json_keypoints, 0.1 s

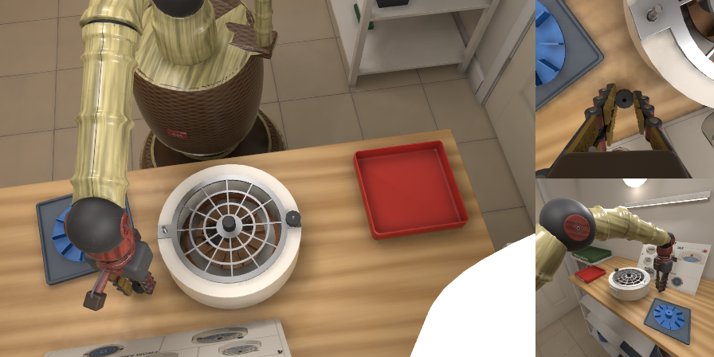R 710 152 45, 0 0 -100, 1 100 0, 24. Camera 942 459 1025, -45 -12 -88, -25 97 0
{"arm": {"points": [710.5, 152.3, 164.5, 710.0, 129.8, 44.6, 710.3, 174.3, 44.5]}}

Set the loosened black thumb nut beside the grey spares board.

{"arm": {"points": [710.2, 152.8, 142.6, 710.4, 133.3, 22.7, 710.6, 171.8, 22.6]}}
